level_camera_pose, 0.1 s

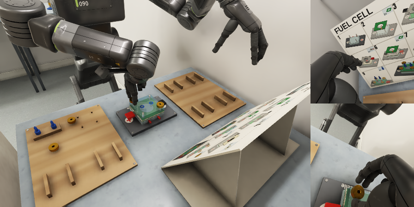R -67 383 488, 1 100 1, -31 -1 95, 27, tips 15 26 124, 24 68 125, 6 68 125, -10 40 66, -21 40 59. L 242 211 490, -1 100 0, -80 0 59, 96, tips 15 12 123, 21 -106 124, 4 -106 125, -13 -107 122, -28 -105 102. Base. Camera 446, 2 64 77, 100 -3 0
R483596372501600501469499595027t500500500i500500500m500500500r500500500l500500500 L560553372499600500420500559096t500500500i500500500m500500500r500500500l500500500 B500500500

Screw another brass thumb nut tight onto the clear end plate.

R483596372500600501462499592027t499500500m500500499 L561553372r500501500
